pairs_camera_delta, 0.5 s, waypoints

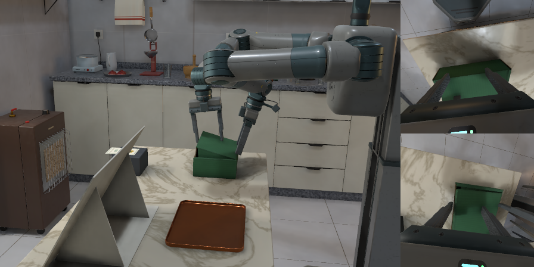R 38 20 1725, 13 96 26, 98 -9 -15, 89. L 156 53 1672, -28 91 30, -12 27 -95, 110. Base. Camera 595, 2 -96 -28

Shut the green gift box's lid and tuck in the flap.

R: position x=-13 y=+29 z=+10 rotation rx=-0.4 ry=+0.2 rz=-1.0 grip=+6 | L: position x=-2 y=+7 z=+2 rotation rx=+0.0 ry=+0.0 rz=-0.5 | base forward=+0 left=+0 turn_left=+0.0
